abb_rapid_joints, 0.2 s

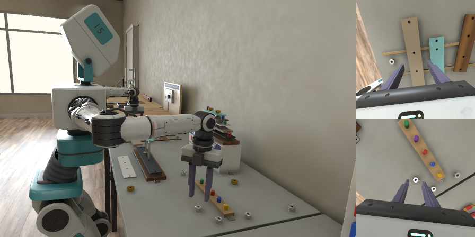R joints 123 86 -122 95 -87 90 -31, 389 -524 62, 0 0 -100, 64 -77 0, 45. L joints 96 78 -93 114 -88 92 -58, 391 378 67, 1 0 -100, 100 -8 1, 79. Torso joints 302. Base. Camera -3 -1174 477, 41 89 -20, 91 -41 4
T_ROB_R: MoveAbsJ [122.6,85.6,-122.2,94.8,-87.5,90.2,-31.4], vmax, fine, tool0;
T_ROB_R: g_MoveTo 44.6;
T_ROB_L: MoveAbsJ [95.9,77.6,-93.0,114.0,-88.1,91.7,-58.5], vmax, fine, tool0;
T_ROB_L: g_MoveTo 79.3;
Set_torso [302.3];
Set_base [0.0,0.0,0.0];

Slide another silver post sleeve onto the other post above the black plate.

T_ROB_R: MoveAbsJ [122.1,85.5,-122.4,94.8,-87.9,89.5,-31.4], vmax, fine, tool0;
Set_base [0.1,0.0,0.0];
